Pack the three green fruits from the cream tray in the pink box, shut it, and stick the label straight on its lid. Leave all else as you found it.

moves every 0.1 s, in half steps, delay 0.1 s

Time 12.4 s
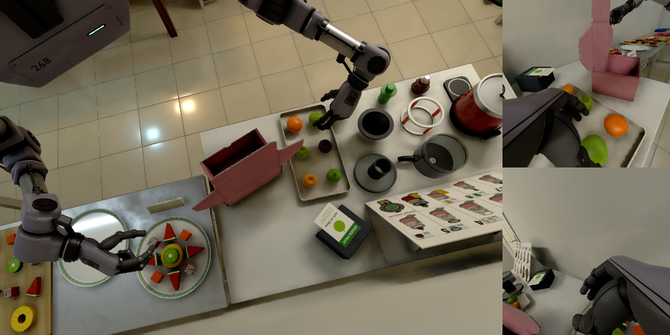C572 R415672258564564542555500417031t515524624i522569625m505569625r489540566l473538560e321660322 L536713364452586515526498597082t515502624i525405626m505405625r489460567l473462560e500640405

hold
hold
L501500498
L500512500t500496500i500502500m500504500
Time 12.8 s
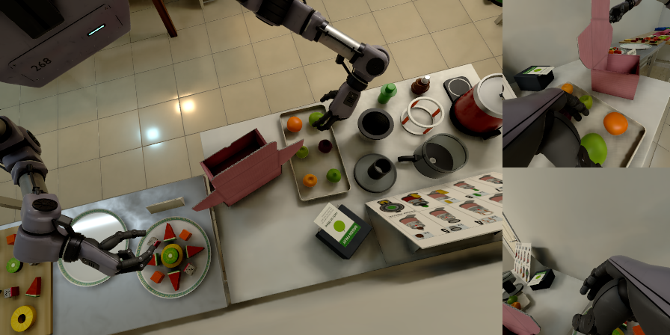C572 R415672258564564542555500417031t515524624i522569625m505569625r489540566l473538560e321660322 L536714364453587515526497596082t515502624i525405626m505405625r489460567l473462560e499640405

L496532501t500494500i500504500m500505500
L492544499t500494500m500505500
L492544499t500494500i500504500m500505500
L496536501t500494500i500504500m500505500
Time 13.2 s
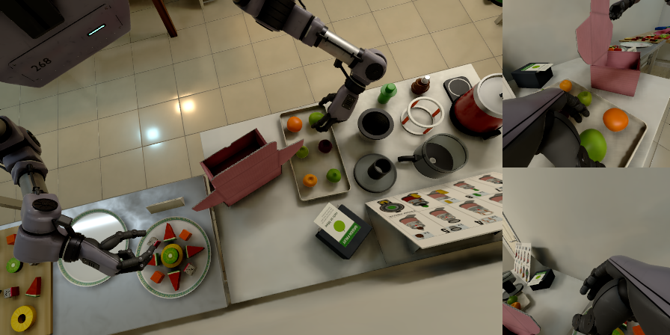C572 R415672258564564542555500417031t515524624i522569625m505569625r489540566l473538560e321660322 L535719364452587515526497596073t515496624i525408626m505409625r489460567l473462560e499641401

L497534503t500495500i500504500m500505500
L497524501t500495500i500504500m500505500
L500512500t500495500i500504500m500505500
Lt500496500i500504500m500505500
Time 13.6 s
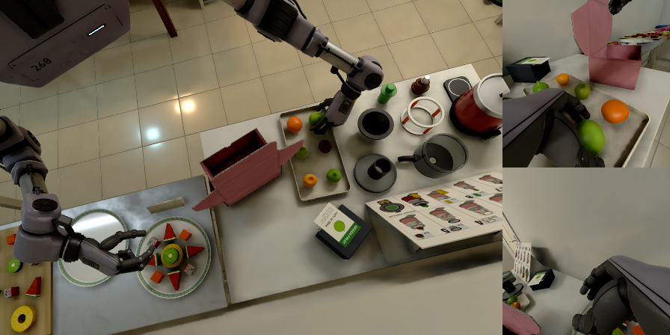C572 R415672258564564542555500417031t515524624i522569625m505569625r489540566l473538560e321660322 L534726364452587515526497597061t515490624i524413626m505416625r489460567l473462560e501641393

L500500500t500496500i500504500m500505500
Lt500496500i500504500m500505500
Lt500496500i500505500m500505500
Lt500501500i500505500m500499500
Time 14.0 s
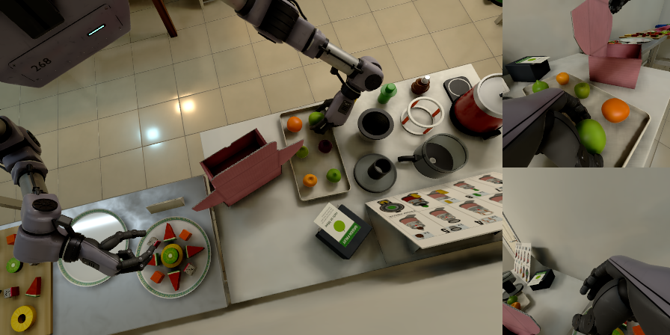C572 R415672258564564542555500417031t515524624i522569625m505569625r489540566l473538560e321660322 L534726365453587515526497596052t515486624i524418626m505421625r489460567l473462560e501640392

Li500505500m500499500
Lt500498500i500501500m500502500
Lt500491499i500502499m500505499r500500498l500500498
Lt501486498i500504499m500507498r500500497
Lt501486498i500506499m500507498r500500497l500500497
Lt501486498i500507499m500508498r500500497
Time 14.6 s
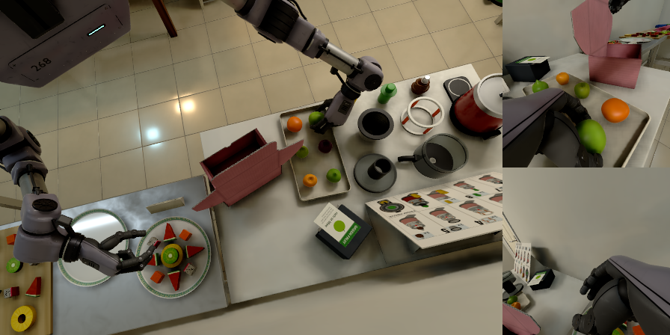C572 R415672258564564542555500417031t515524624i522569625m505569625r489540566l473538560e321660322 L534726365453587515526497596048t515485624i523421625m505422625r489460565l473462558e501641392

L503484499r500500497l500500498
L502454494r500500497l500500498
L489436488500498500500m500507499r500500497l500500498
L460436474498496499500
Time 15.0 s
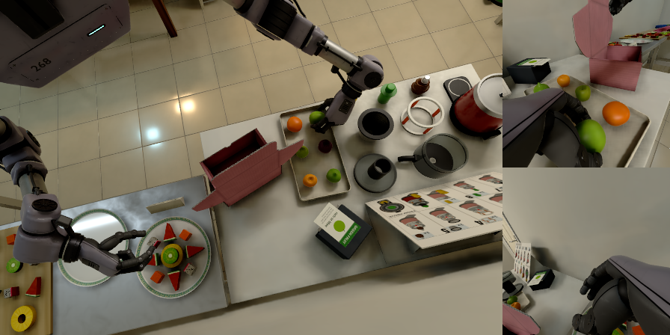C572 R415672258564564542555500417031t515524624i522569625m505569625r489540566l473538560e321660322 L535722364453587515526497596046t515484624i523422625m505423625r489460561l473462556e499641398

L431446461497490501500r500499497l500499498
L412458455496482505500
L408466454496474507500
L410470454496470507500r500499498l500499498
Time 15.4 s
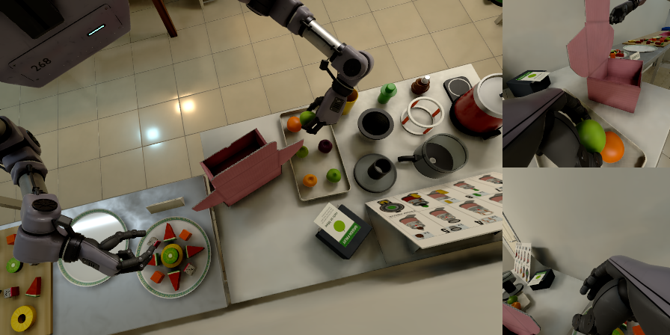C572 R415672258564564543555500417031t515524624i522569625m505569625r489540566l473538560e321660321 L523711357452587512520498598046t515484624i523423625m505423625r488459558l473462553e492641419

L410472454496468507500
L408472454494466506500
L412472453494464506500
L417470446494464506500
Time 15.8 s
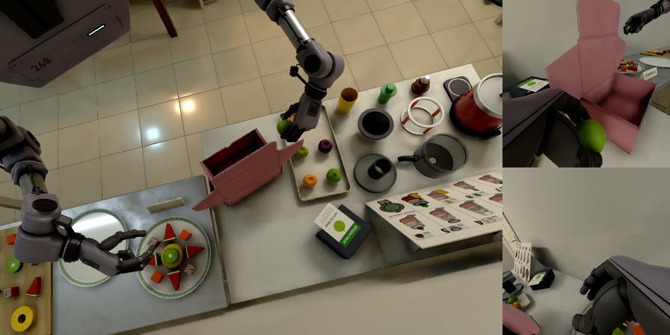C572 R415672258564564543555500417031t515524624i522569625m505569625r489540566l473538560e321660322 L504705347447585499499501600046t515484624i523423625m505423625r488458556l472461552e485638433

L418472442496468507500
L415480437496470507500
L413488438496472505500
L413492438497478503500
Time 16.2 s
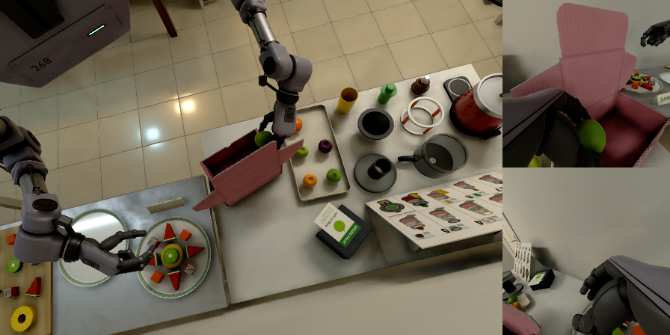C572 R415672258564564542555500417031t515524624i522569625m505569625r489540566l473538560e321660322 L487699335446582484476503597046t515484624i523423625m505423625r488458556l472461551e469645436

L412492440497486501500
L413494438
L418502442
L425518446
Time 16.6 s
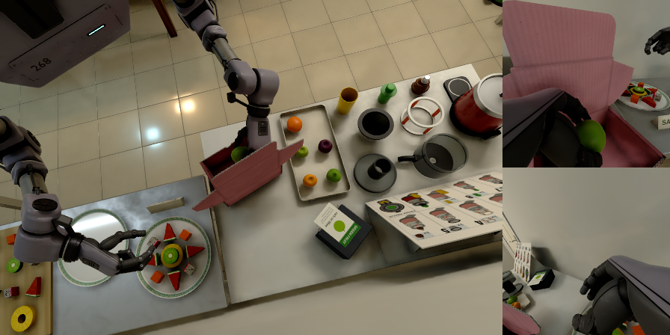C572 R415672258564564542555500417031t515524624i522569625m505569625r489540566l473538560e321660322 L469698322447581476465505593046t515484624i523423625m505423625r488458556l472461551e438658422

L442526458
L469516478
hold
hold
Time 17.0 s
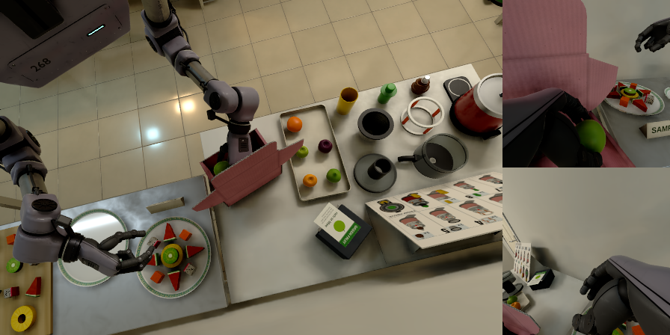C572 R415672258564564542555500417031t515524624i522569625m505569625r489540566l473538560e321660322 L457701313447581476465504594046t515484624i523423625m505423625r488458556l472461551e419660405

hold
L500532500499488508500
L502564501498478512500
L501586504499482510500
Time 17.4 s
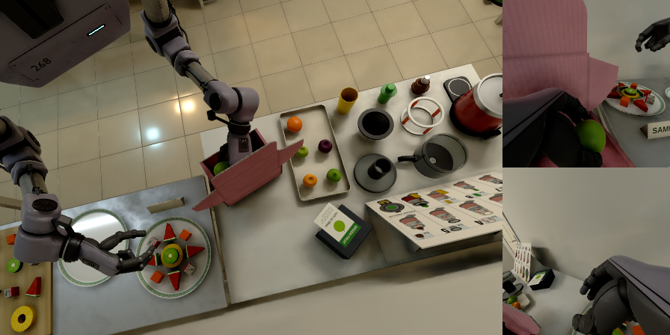C572 R415672258564564542555500417031t515524624i522569625m505569625r489540566l473538560e321660322 L457703313446580475462504593046t515484624i523423625m505423625r488458556l472461551e419660406

L501586503
L502572501
L502552501
L499536502
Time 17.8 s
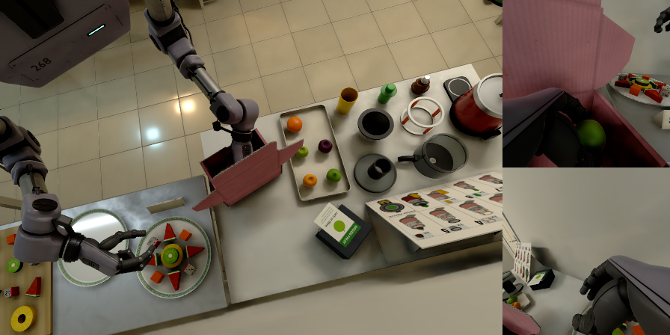C572 R415672258564564542555500417031t515524624i522569625m505569625r489540566l473538560e321660322 L457720313444577470455503589046t515484624i523423625m505423625r488458556l472461551e422661407

L500526500
L503514499
hold
hold
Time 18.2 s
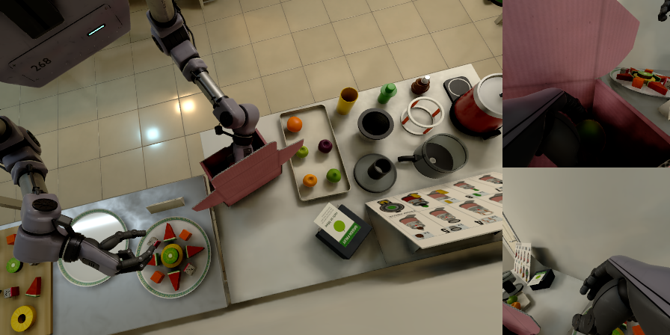C572 R415672258564564542555500417031t515524624i522569625m505569625r489540566l473538560e321660322 L457726313444577470455503589046t515484624i523423625m505423625r488458556l472461551e423661406

L499500502
hold
hold
Lt501494499i500503500m500504499
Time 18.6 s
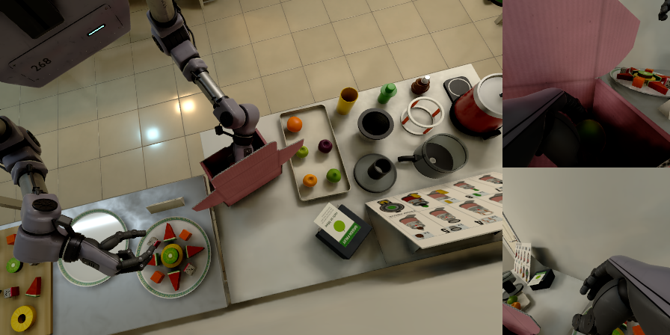C572 R415672258564564542555500417031t515524624i522569625m505569625r489540566l473538560e321660322 L457726313445578470455503589046t515484624i523423625m505423625r488458556l472461551e423661406

Lt499500500i500501500m500501500
Lt500501500i500499500m500499500
hold
Lt501500500i500499500m500499500
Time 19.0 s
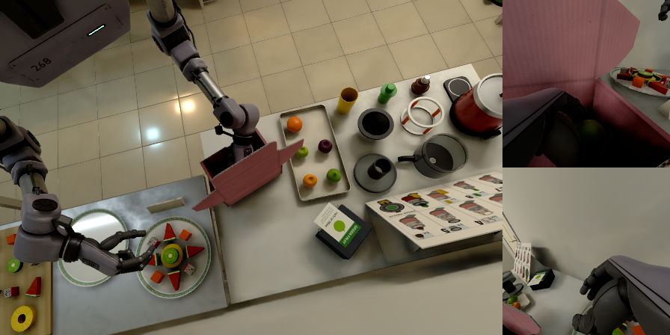C572 R415672258564564542555500417031t515524624i522569625m505569625r489540566l473538560e321660322 L457726313445578470455503589050t515486624i523421625m505422626r488458556l472461551e423661406

Lt500501500i500499500m500499500
Lt500504500i501495500m500494500r500500501
Lt500509500i501491500m500490500r500501505l500501504
Lt500510500i501489500m500489499r500501505
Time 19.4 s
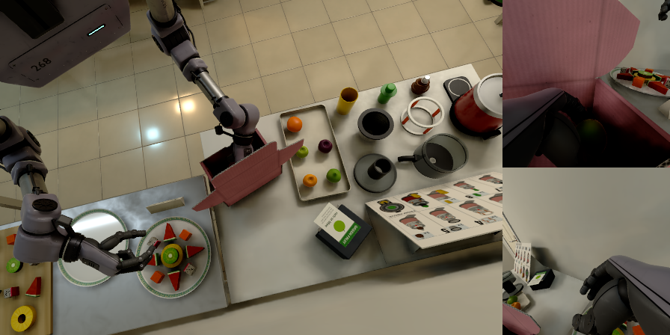C572 R415672258564564542555500417031t515524624i522569625m505569625r489540566l473538560e321660322 L457726313445578470455503589056t515489624i524418625m505418626r488458556l472461552e423661406

Lt500508500r500501505l500501505
Lm500496500r500501505l500501504
Lr500501505l500501504
hold
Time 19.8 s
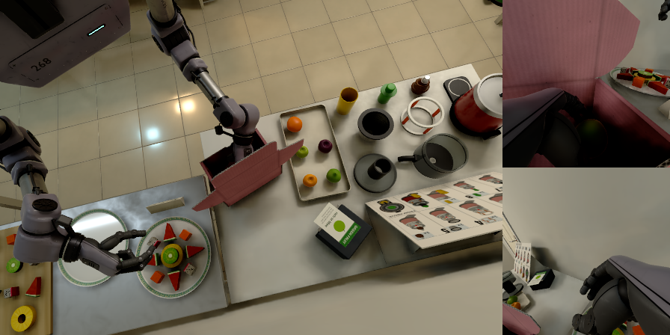C572 R415672258564564542555500417031t515524624i522569625m505569625r489540566l473538560e321660322 L457726313445578470455503589075t515498624i525409625m505409625r489460563l473462558e423661406

hold
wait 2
L500480500
L500444500
L504414508
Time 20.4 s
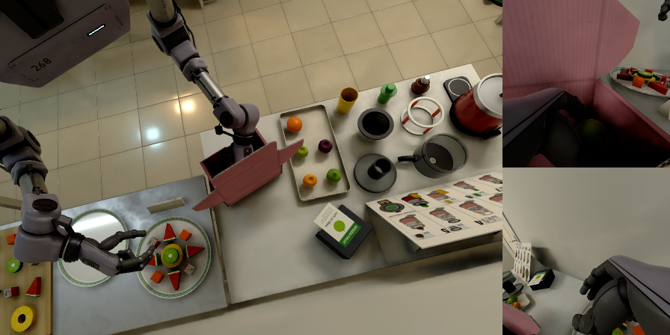C572 R415672258564564542555500417031t515524624i522569625m505569625r489540566l473538560e321660322 L457725313445578470455503589075t515498624i525409625m505408625r489460566l473463560e423661407

L513402519
L531412541
L552442567500498500500
L565468584
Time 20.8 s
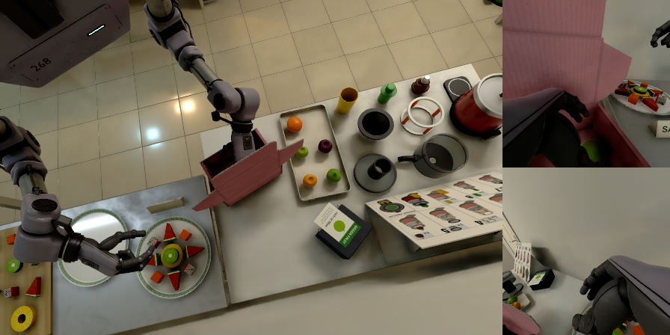C572 R415672258564564542555500417031t515524624i522569625m505569625r489540566l473538560e321660322 L460707317445578470455503589075t515498624i525409625m505408625r489460566l473463560e423659414

L573486593499496502500
L579494586499492502500
L586500580501490503500
L592502567501490503500
